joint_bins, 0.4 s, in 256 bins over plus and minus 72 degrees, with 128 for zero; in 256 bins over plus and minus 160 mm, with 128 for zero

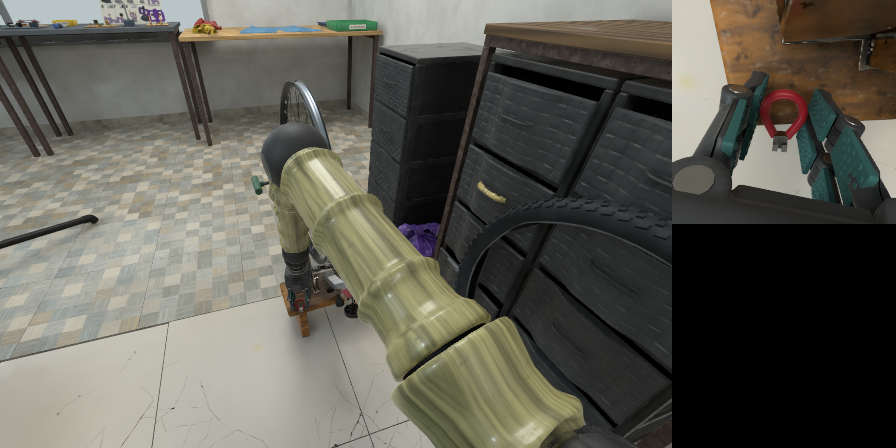R joints 104 4 -9 79 19 -27 9, 816 -346 172, 0 1 -100, -54 -84 -1, 38. Torso joints 175. Base. Head -33 36. Camera 124 -48 1040, 68 -44 -59, -54 -84 0

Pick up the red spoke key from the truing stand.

127 128 128 127 128 128 128 71 128 128 128 128 128 128
